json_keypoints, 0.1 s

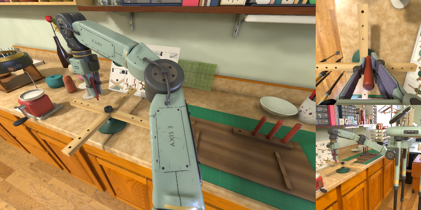R 587 469 149, -1 -1 -100, 100 1 -1, 13. Base. Camera 236 33 447, 74 30 -61, 38 -93 0
{"arm": {"points": [588.5, 470.5, 269.2, 570.5, 469.2, 149.4, 604.0, 469.5, 149.1]}, "base": [0.0, 0.0, 0.000]}

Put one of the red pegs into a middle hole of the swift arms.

{"arm": {"points": [578.3, 525.5, 268.3, 564.1, 525.3, 148.3, 592.2, 525.5, 148.3]}}
